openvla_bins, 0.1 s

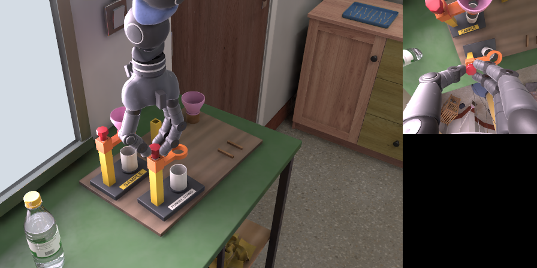R -97 24 958, -2 79 62, 85 -32 43, 12, tips 0 -18 176, 15 16 178, -15 16 178. Base. Camera 804, 2 -79 -62

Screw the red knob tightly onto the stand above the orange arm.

128 128 129 128 156 151 0 128 128 128 128 128 128 128 128 128 128 128 128
